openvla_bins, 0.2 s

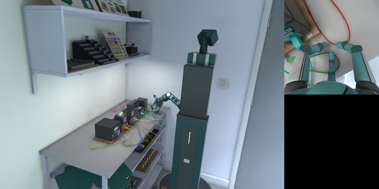R 136 162 2195, -33 70 64, 95 22 24, 28, tips 0 -22 152, 19 11 153, -19 11 153. Base. Camera 1671, 4 -95 -30

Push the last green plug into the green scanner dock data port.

133 124 143 128 128 128 49 128 128 128 128 128 128 128 128 128 128 128 128
